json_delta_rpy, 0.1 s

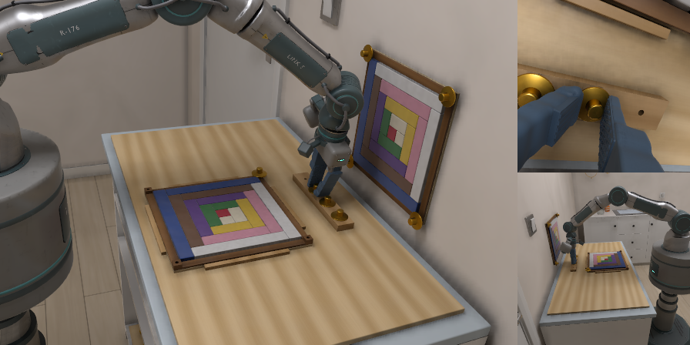R 719 -89 843, 0 24 -97, 0 97 24, 22. Base. Camera 171 -997 1446, 35 80 -49, 93 -37 6

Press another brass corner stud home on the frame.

{"arm": {"grip": 0.13}}
